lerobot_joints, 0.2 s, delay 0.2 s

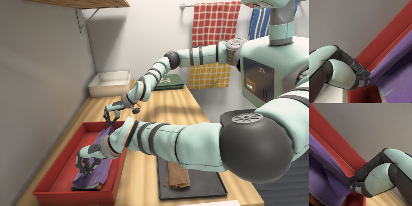R joints 88 40 -81 84 47 -74 109, 684 -84 858, 32 -2 -95, 95 -5 32, 0, tips 11 28 104, 17 38 104, 5 41 105. L joints 88 55 -87 87 43 -51 97, 698 184 858, 32 -2 -95, -94 5 -32, 0, tips 12 -33 105, 19 -42 105, 4 -41 105. Torso joints 182. Base. Camera 491 589 1258, -1 -90 -43, -100 3 -5
{"right_j1.pos": 87.5, "right_j2.pos": 39.9, "right_j3.pos": -81.4, "right_j4.pos": 84.3, "right_j5.pos": 47.4, "right_j6.pos": -74.4, "right_j7.pos": 108.8, "right_grip.pos": 0, "right_thumb_x.pos": 11.4, "right_thumb_y.pos": 28.1, "right_thumb_z.pos": 104.4, "right_index_x.pos": 17.4, "right_index_y.pos": 38.2, "right_index_z.pos": 104.1, "right_middle_x.pos": 4.5, "right_middle_y.pos": 40.8, "right_middle_z.pos": 104.9, "left_j1.pos": 87.6, "left_j2.pos": 55.2, "left_j3.pos": -87.3, "left_j4.pos": 86.8, "left_j5.pos": 43.0, "left_j6.pos": -51.2, "left_j7.pos": 96.6, "left_grip.pos": 0, "left_thumb_x.pos": 11.6, "left_thumb_y.pos": -33.2, "left_thumb_z.pos": 104.7, "left_index_x.pos": 19.0, "left_index_y.pos": -41.6, "left_index_z.pos": 105.4, "left_middle_x.pos": 4.5, "left_middle_y.pos": -41.1, "left_middle_z.pos": 104.9, "t1.pos": 182.2, "forward.pos": 0.0, "left.pos": 0.0, "turn_left.pos": 0.0}

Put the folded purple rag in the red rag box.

{"right_j1.pos": 87.2, "right_j2.pos": 39.7, "right_j3.pos": -82.7, "right_j4.pos": 84.6, "right_j5.pos": 50.3, "right_j6.pos": -74.1, "right_j7.pos": 108.7, "right_grip.pos": 0, "right_thumb_x.pos": 14.8, "right_thumb_y.pos": 48.2, "right_thumb_z.pos": 97.0, "right_index_x.pos": 16.0, "right_index_y.pos": 26.9, "right_index_z.pos": 98.6, "right_middle_x.pos": 4.2, "right_middle_y.pos": 36.5, "right_middle_z.pos": 102.5, "left_j1.pos": 88.4, "left_j2.pos": 55.1, "left_j3.pos": -90.0, "left_j4.pos": 87.3, "left_j5.pos": 46.7, "left_j6.pos": -50.9, "left_j7.pos": 95.8, "left_grip.pos": 0, "left_thumb_x.pos": 14.4, "left_thumb_y.pos": -54.6, "left_thumb_z.pos": 95.7, "left_index_x.pos": 15.9, "left_index_y.pos": -27.8, "left_index_z.pos": 99.6, "left_middle_x.pos": 3.5, "left_middle_y.pos": -35.5, "left_middle_z.pos": 101.6, "t1.pos": 181.0, "forward.pos": 0.0, "left.pos": 0.1, "turn_left.pos": 0.0}
